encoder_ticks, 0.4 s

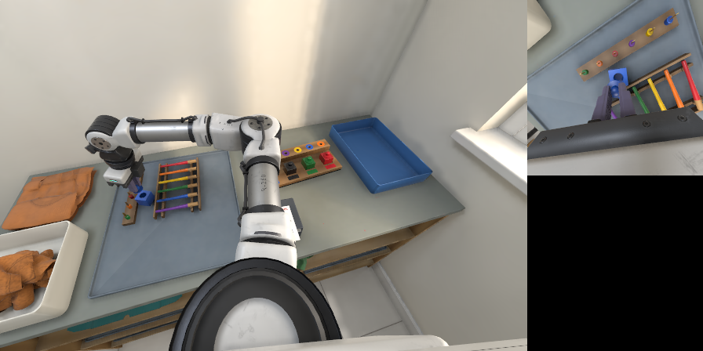R joints 10 90 -90 98 88 -78 6, 656 379 932, 4 20 -98, 99 -14 1, 14. Torso joints 673. Base. Camera 246 -6 1458, 62 -5 -78, -7 -100 0
2157,3068,1023,3161,3047,1158,2121,14,673,0,0,2048

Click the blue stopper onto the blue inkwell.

2138,3049,1006,3129,3020,1171,2155,0,673,0,0,2048
